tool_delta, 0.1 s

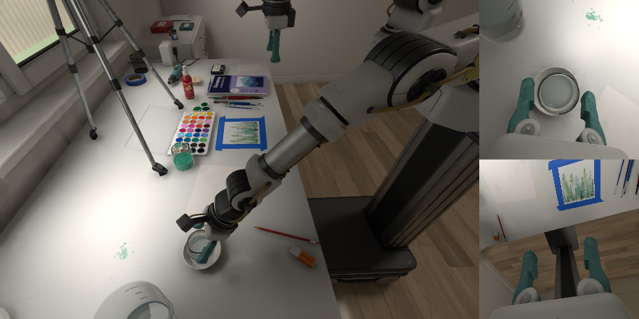R 85 226 643, 0 100 0, -3 0 100, 72. L -106 512 249, -54 83 -13, -23 0 97, 72. Camera 581, -2 70 71, 100 3 0

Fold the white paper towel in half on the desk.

R500500500500500500500 L501500498500500500500
